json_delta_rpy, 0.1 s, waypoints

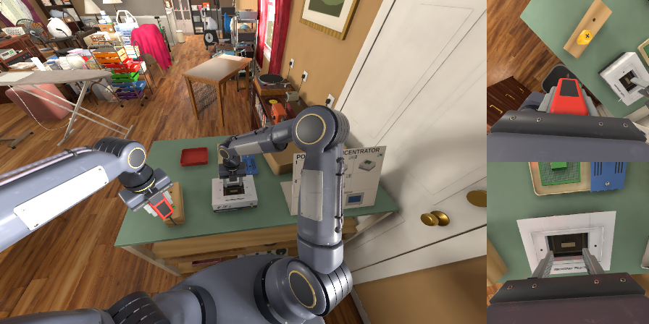R 469 -70 120, 1 0 -100, -11 -99 0, 57. L 331 176 275, 0 0 -100, 57 -82 0, 42. Base. Camera 41 -10 737, 66 -17 -74, -24 -97 0

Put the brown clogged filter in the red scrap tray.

{"right": {"position": {"x": -0.9, "y": -0.3, "z": -13.2}, "rotation": {"roll": -0.3, "pitch": 0.3, "yaw": 0.4}}, "left": {"position": {"x": 0.3, "y": 0.2, "z": 0.4}, "rotation": {"roll": -0.2, "pitch": -0.2, "yaw": -0.1}, "grip": 0.26}, "base": {"forward": -0.1, "left": -0.2, "turn_left": 0.0}}
